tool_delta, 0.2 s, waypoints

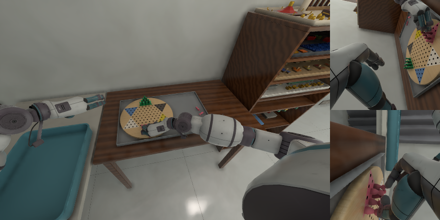R -104 622 454, -51 55 66, -82 -9 -57, 9, tips 24 37 133, 26 79 135, 8 54 93. L -373 419 422, -10 66 75, -92 22 -32, 119, tips 21 14 152, 30 -130 154, 6 -130 154. Base. Camera 685, 0 72 69, 100 0 0

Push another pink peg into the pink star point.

R494468477511511513501t500500500i500500500m500500499 L500500500t500500500i500500500m500500500 B500500500
